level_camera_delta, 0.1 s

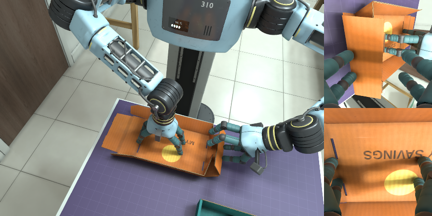R 28 664 357, 0 100 0, 96 0 -27, 112, tips 18 -66 131, 19 66 131, -19 66 131, -19 -66 131. L 186 599 313, -72 67 20, -64 -74 17, 66, tips 19 40 125, 19 -41 125, -19 -42 124, -19 40 125. Base. Camera 677, 4 81 59, 100 -5 0

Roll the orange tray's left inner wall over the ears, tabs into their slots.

R499510500501500501490t500501502i500498501m500498501r500503501 L476487506501500501498t500499500i500502500m500502500r500501500 B500500500
